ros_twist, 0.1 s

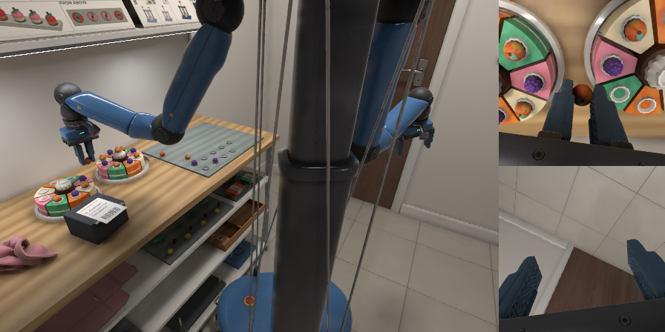R 281 -494 94, 21 -29 -93, 3 96 -29, 94. L 195 697 117, 2 4 -100, -73 68 2, 21. Base. Camera -699 181 603, 86 -4 -51, -4 -100 0

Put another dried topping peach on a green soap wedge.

right_twist: {linear: {x: 0.000, y: 0.000, z: 0.000}, angular: {x: 0.00, y: 0.00, z: 0.00}}
right_gripper: {position: 0.094}
left_twist: {linear: {x: -0.092, y: 0.158, z: -0.028}, angular: {x: -0.15, y: 0.04, z: 0.00}}
left_gripper: {position: 0.016}
cmd_vel: {linear: {x: 0.000, y: 0.000}, angular: {z: 0.00}}
